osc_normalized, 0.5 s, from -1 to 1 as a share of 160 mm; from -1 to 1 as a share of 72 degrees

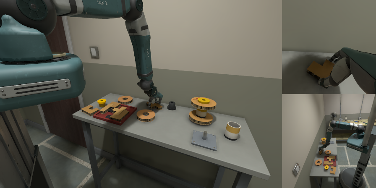R 588 247 23, 0 32 -95, 100 -2 0, 43, tips 15 7 124, 15 88 125, 6 43 68. Base. Camera 113 -414 439, 45 81 -38, 87 -49 -1

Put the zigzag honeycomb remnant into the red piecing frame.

[-0.239, 0.068, 0.299, -0.007, -0.025, 0.050, 0.41, 0.000, 0.000, 0.000, 0.000, 0.000, 0.000, 0.000, 0.000, 0.000, 0.000, 0.000, 0.000]
